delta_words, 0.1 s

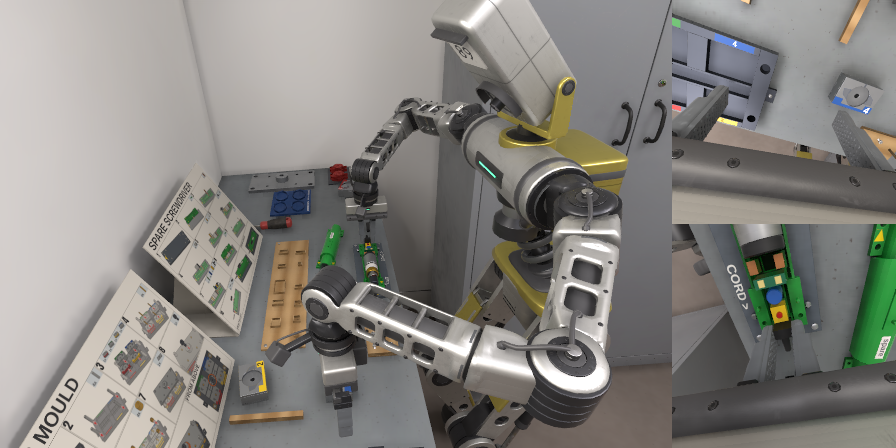R 42 714 1080, 0 100 0, -100 0 -3, 17. L -35 606 468, 0 100 0, -14 0 99, 110. Base. Camera 758, -4 52 85, 100 7 0

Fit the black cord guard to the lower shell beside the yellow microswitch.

R down 6 close 4 B500500500
